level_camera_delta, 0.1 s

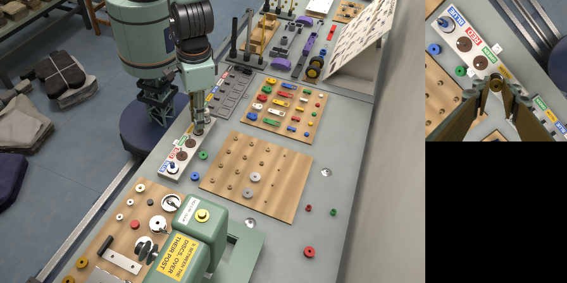R -49 726 710, 0 100 0, -28 0 96, 26. Base. Camera 1590, 0 76 65, 100 0 0

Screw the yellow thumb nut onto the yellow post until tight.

R500501500500539500495 B500500500
